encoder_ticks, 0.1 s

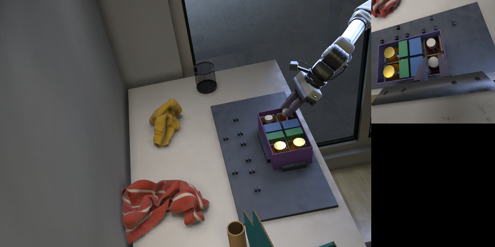R joints 107 92 -87 137 -121 62 57, 646 -243 98, 66 -19 -73, -29 -96 -2, 25. Torso joints 562. Base. Camera 1277 730 1094, -21 -73 -65, -90 41 -16
3261,3098,1053,3610,671,2753,2695,25,562,0,0,2048

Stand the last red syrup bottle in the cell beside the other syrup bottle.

3261,3097,1039,3611,658,2747,2700,21,557,0,0,2048
